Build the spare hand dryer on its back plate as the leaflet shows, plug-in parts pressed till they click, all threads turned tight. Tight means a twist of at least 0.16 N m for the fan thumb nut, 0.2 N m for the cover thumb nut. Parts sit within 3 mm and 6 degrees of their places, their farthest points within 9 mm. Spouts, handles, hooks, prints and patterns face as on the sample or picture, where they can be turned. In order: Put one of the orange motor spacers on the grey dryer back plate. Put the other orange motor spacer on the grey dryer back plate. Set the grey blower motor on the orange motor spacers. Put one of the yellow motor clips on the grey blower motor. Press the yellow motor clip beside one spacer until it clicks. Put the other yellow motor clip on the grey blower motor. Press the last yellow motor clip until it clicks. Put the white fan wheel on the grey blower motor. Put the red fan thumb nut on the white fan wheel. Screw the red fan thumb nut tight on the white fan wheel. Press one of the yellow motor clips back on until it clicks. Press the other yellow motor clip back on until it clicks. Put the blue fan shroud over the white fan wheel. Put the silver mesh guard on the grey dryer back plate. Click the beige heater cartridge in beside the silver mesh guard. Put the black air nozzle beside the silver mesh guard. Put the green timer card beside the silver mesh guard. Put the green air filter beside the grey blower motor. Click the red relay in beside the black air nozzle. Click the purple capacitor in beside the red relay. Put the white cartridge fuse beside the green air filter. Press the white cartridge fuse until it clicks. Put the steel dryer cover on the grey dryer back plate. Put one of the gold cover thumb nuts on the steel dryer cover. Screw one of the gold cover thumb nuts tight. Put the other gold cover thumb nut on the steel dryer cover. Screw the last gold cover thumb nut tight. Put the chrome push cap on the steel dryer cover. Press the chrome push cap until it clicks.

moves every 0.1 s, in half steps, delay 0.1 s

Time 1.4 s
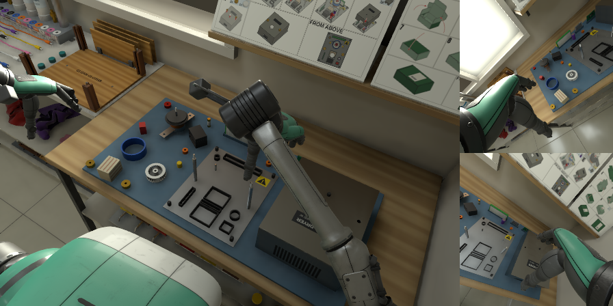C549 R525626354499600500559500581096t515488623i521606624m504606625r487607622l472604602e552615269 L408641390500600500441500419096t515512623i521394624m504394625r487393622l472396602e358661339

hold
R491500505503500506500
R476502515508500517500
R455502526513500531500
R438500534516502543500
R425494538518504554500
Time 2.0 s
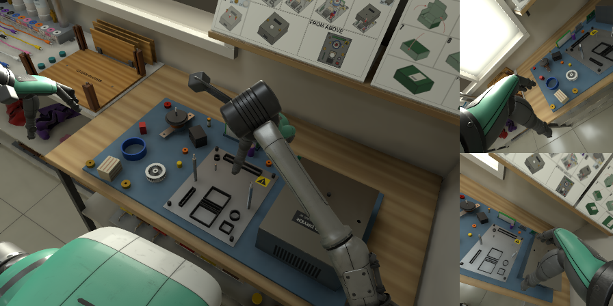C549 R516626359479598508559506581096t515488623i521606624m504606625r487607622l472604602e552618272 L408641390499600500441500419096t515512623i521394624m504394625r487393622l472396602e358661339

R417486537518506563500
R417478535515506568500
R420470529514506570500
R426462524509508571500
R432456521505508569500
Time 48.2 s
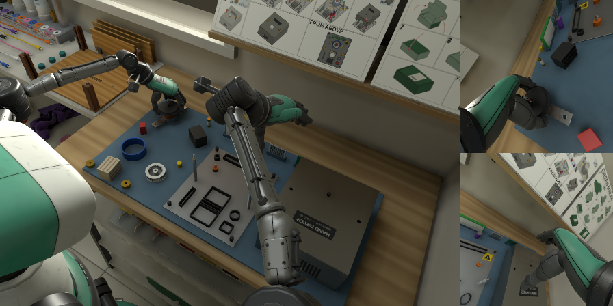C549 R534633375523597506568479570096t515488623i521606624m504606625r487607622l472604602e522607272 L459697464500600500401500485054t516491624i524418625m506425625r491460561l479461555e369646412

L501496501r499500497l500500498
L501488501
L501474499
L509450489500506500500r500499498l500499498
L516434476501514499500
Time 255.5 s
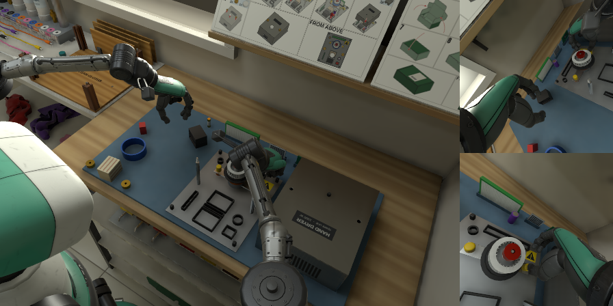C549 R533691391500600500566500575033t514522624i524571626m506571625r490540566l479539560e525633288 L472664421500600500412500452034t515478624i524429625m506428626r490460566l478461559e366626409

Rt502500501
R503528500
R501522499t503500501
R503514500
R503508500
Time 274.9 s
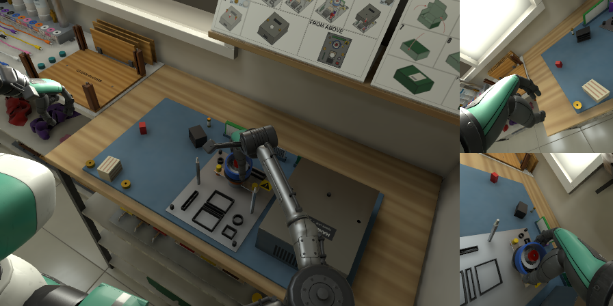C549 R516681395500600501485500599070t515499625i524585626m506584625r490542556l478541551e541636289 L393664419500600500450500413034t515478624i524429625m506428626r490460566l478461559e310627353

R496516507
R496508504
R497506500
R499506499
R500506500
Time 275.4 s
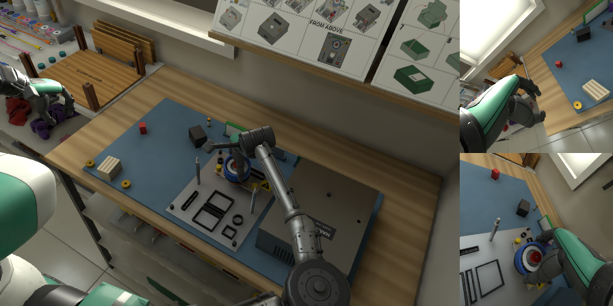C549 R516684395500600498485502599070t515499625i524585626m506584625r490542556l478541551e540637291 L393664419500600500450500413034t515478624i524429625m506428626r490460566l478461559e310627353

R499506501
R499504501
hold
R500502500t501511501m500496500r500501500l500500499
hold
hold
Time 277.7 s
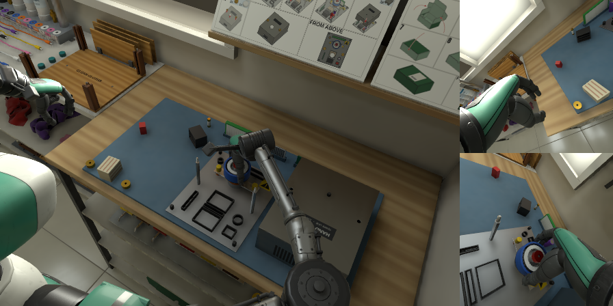C549 R516686396500600498485502599083t515496625i524594626m506594626r490541561l478540554e540637291 L393665420500600500450500413034t515478624i524429625m506428626r490460566l478461559e310627353

Ri500501500r500500502
Rl500499504
R500494500r500500502l500500502
R500482500r500500502
R500468500r500500502l501500501
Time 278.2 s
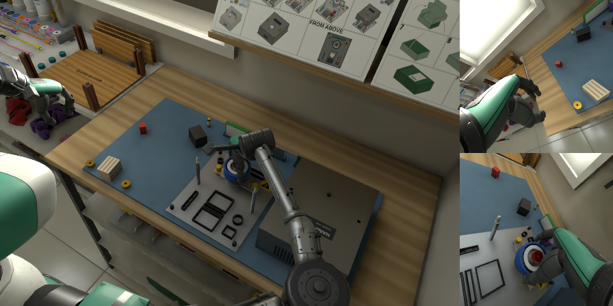C549 R516684396500600498485502599082t515498625i524595626m506595626r490541564l478539559e540637291 L393665420500600500450500413034t515478624i524429625m506428626r490460566l478461559e310627353

R499460499r500500502
R503460503499502499500
R512464510500508497500
R524474519500514494500t500504500i500496500m500495500
R529484525502518493500t500510500i500491500m500489500
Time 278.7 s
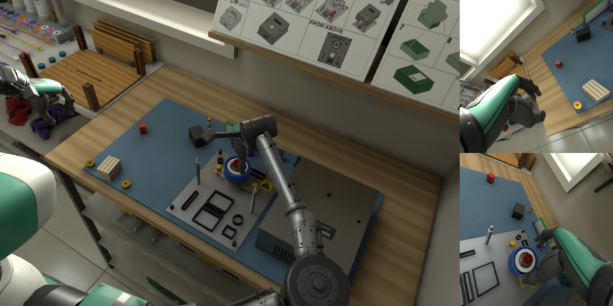C549 R518675398502600498491502600081t515499625i524595626m506595626r490541565l479539560e539634293 L393665420500600500450500413034t515478624i524429625m506428626r490460566l478461559e310627353

R532492528500522492500t500510500i500490500m500488500
R535496528500522492500t500510500i500490500m500488500e489486524
R532498528500522492500t500510500i500490500m500488500
R532498528502522490500t500509500i500489500m500488500
R532502528502522490500t500509500i500488500m500488500
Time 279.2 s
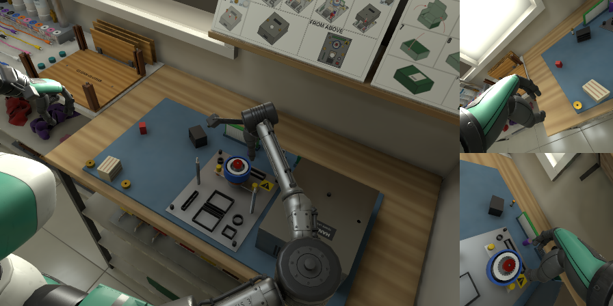C549 R527674405509600497510502599047t515514625i524578626m506575626r490541565l479539560e537632299 L393665420500600500450500413034t515478624i524429625m506428626r490460566l478461559e310626353

R535506528500522492500t500509500i500487500m500488500
R535510528499522490500t500510500i500493500m500494500
R532514528499520490500t500511500i500493500m500495500
R529518525500520492500t500503499i499495499m500497499
R529520525499520493500t500502499i500497499m500498499
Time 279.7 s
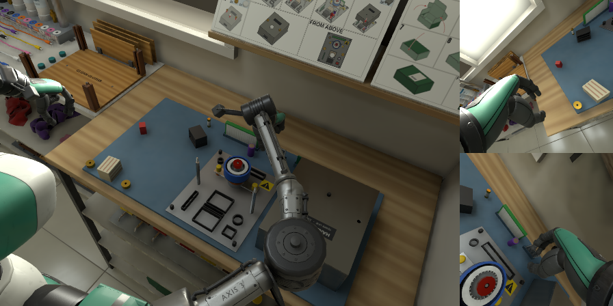C549 R536677412515599494529501596021t515528625i524565626m506564626r490541565l479539560e533632307 L393665420500600500450500413034t515478624i524429625m506428626r490460566l478461559e310626353

R529522525499518493500t500501499i500498499
R529522525497518491500t500507499i500497499m500498499l500500499
R528524523499518493500t500501500i500500501m500501500l500501500e476500533
R526524525499518493500i500501500m501500500l500501500
R526520522499518493500t500503500i500499500m500498500r500500499l500500499
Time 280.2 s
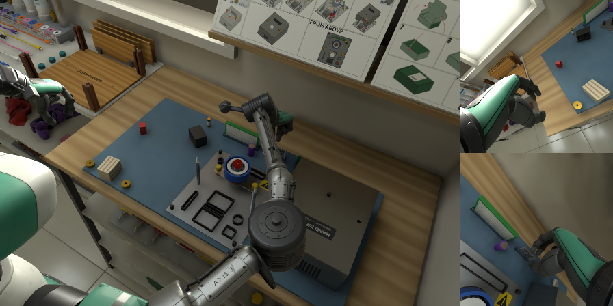C549 R544683418520597489545501589018t515530624i524563625m506563625r490541566l479540559e526633317 L393665420500600500450500413034t515478624i524429625m506428626r490460566l478461559e310627353

R524518519499516493500t500500501i499500500m500501501r500499501l500499500
R515512513500510494500t500504499i499498500m500499500r500500499l500500499
R506504506t500499500i500502500m500502500r500500501l500500501
R501500501m500501500
hold
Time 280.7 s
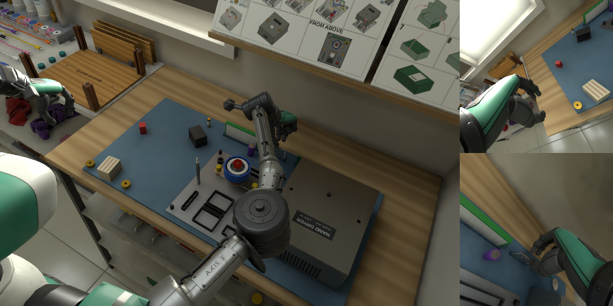C549 R547686421522597487552500586016t515531624i523563625m506563625r490540566l478539559e522634321 L393665420500600500450500413034t515478624i524429625m506428626r490460566l478461559e310627353

hold
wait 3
R500506497
R499516496500502500500
R499524496
R499526499
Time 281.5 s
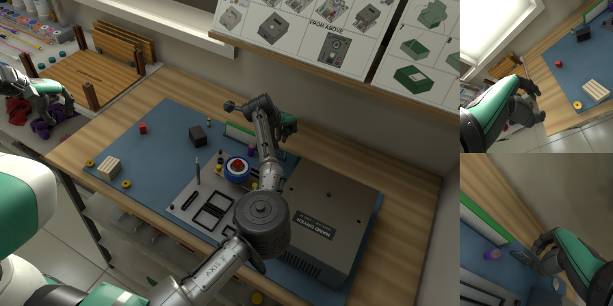C549 R547688421522597487552500585018t515531624i524564625m506563625r490541566l478539560e523635321 L393665420500600500450500413034t515478624i524429625m506428626r490460566l478461559e310627353

R500522500
R500518500
R499510499
R499504499
hold
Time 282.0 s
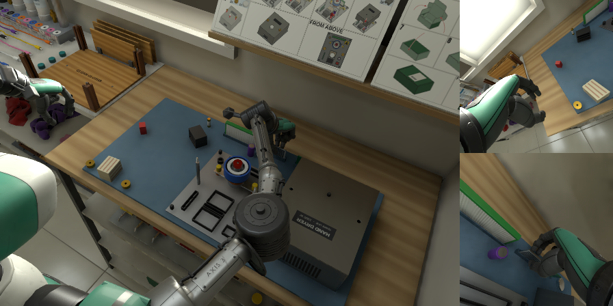C549 R547693421522597486552500585018t515531624i524564625m506563625r490541566l478539560e523637321 L393665420500600500450500413034t515478624i524429625m506428626r490460566l478461559e310627353

Rt500501500i500498500m500498500
Rt500503500i500496500m500496500
Rm500496500
Rt500503500i500496500m500495500
Rt499503500i500496500m500495500
Ri500496500m500495500
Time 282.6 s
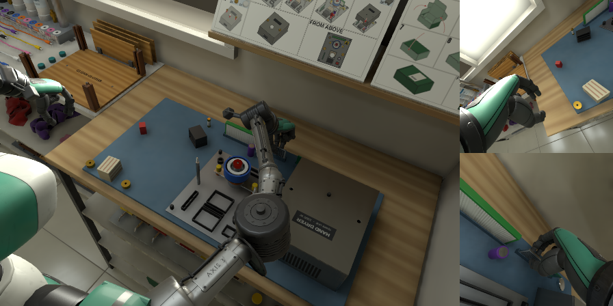C549 R547693420522597486552500585011t516534624i524560625m506559625r490541566l478539560e523637321 L393665420500600500450500413034t515478624i524429625m506428626r490460566l478461559e310627353

Rt500503500i500496500m500495500
Rt500503500i500496500m500495500
Rt500503501i500496501m500501500
Rt500503500i500495500m500501499
Rt500501499i499499499m500497498
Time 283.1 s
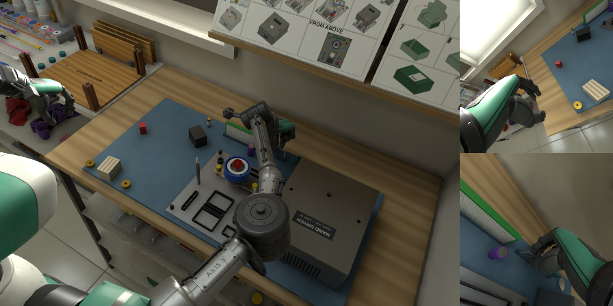C549 R547693421522597486552500585002t515537625i524555626m506555626r490541566l478539560e523637321 L393665420500600500450500413034t515478624i524429625m506428626r490460566l478461559e310627353

Rt501505497i499497497m500494498r500500498l501500498
Rt501509497i498495497m499493498r500500497
Rt501510497i499494498l501500497
Rr500500497l501500497
Rr500500497
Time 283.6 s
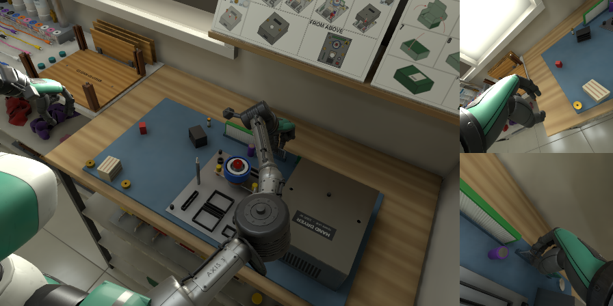C549 R547693421522597486552500585000t515539624i524554625m506553625r490540563l479539557e523637321 L393665420500600500450500413034t515478624i524429625m506428626r490460566l478461559e310627353

Rm500494497l500500498
Rr500500497l500500498
hold
R500496500r500501497l500501498
R500486500
R499468499
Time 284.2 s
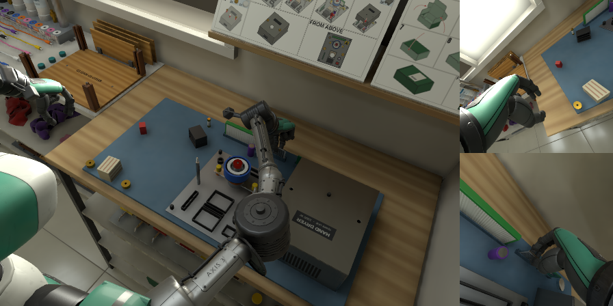C549 R547692421522597486552500585000t515538624i524553625m506553625r490541558l479540553e523637321 L393665420500600500450500413034t515478624i524429625m506428626r490460566l478461559e310627353

R496440493r500501498l500501498
R490418487e506462486
R468416467e519456468
R449428443r499501499l500501499e531458451
R437442428e535468444
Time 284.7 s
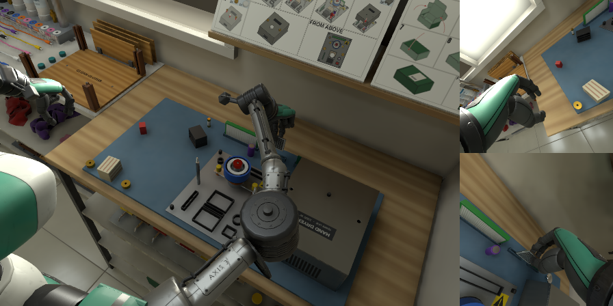C549 R541674414522597487552499585000t515538624i524553625m506553625r490542556l478541551e527628315 L393665420500600500450500413034t515478624i524429625m506428626r490460566l478461559e310627353

R431450422499502501500e531472443
R427464420e527480450
R423474419e521484452
R422492417e518488458
R423506416
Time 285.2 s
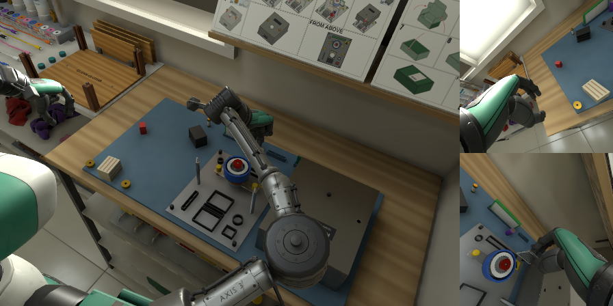C549 R522666394522597487553499585000t515538624i524553625m506553625r490542556l478542551e534623301 L393665420500600500450500413034t515478624i524429625m506428626r490460566l478461559e310627353

R424522417
R426536419499502501500
R427544423
R433548429e505504490
R452558449
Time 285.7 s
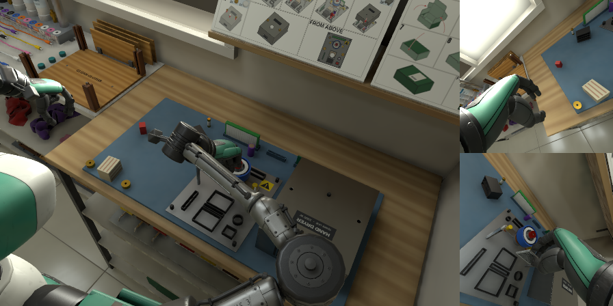C549 R503675374522597487553499585000t515538624i524553625m506553625r490542556l478542551e537625295 L393665420500600500450500413034t515478624i524429625m506428626r490460566l478461559e310626353

R474566472
R490560490
R497542497
R499520499
hold
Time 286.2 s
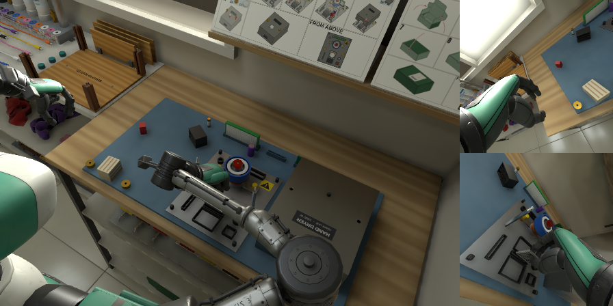C549 R500687370522597486554500584000t515538624i524553625m506553625r490542556l478542551e537629297 L393665420500600500450500413034t515478624i524429625m506428626r490460566l478461559e310626353

hold
hold
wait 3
R499502501500498500500
R499504501501496499500
R497506503503496497500
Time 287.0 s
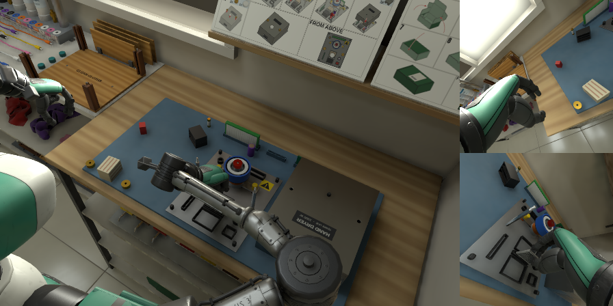C549 R499687370522597486553500585000t515538624i524553625m506553625r490542556l478542551e537629297 L393665420500600500450500413034t515478624i524429625m506428626r490460566l478461559e310626353

R499506501503496497500
R500506500
R503504500
R504504499
R504506499
